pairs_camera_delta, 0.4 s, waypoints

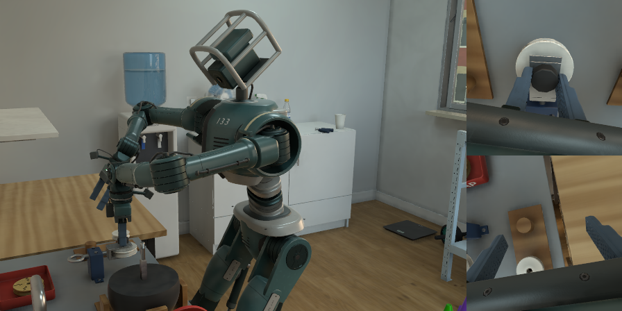R -457 153 1605, -49 87 -5, -45 -21 87, 104. L -335 253 1444, -3 98 22, 30 21 -93, 32. Base. Camera 679, 1 -97 -23

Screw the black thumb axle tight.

R: position x=+1 y=-1 z=+1 | L: position x=+3 y=+1 z=+1 rotation rx=-0.8 ry=+31.4 rz=+6.1 grip=-12 | base forward=+0 left=+0 turn_left=+0.0
